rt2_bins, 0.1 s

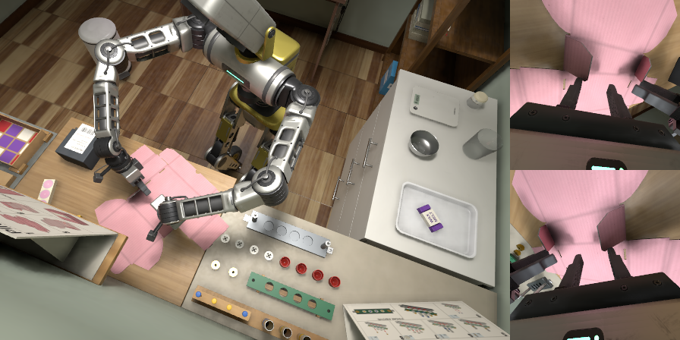R 536 -58 68, 2 40 -92, -3 -92 -40, 46. L 541 67 69, -1 -40 -92, -3 -92 40, 46. Base. Camera 594 442 1057, -35 -23 -91, -65 76 6

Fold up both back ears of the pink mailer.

0 112 118 127 120 129 128 149 112 139 128 137 128 128 148 128 128 128
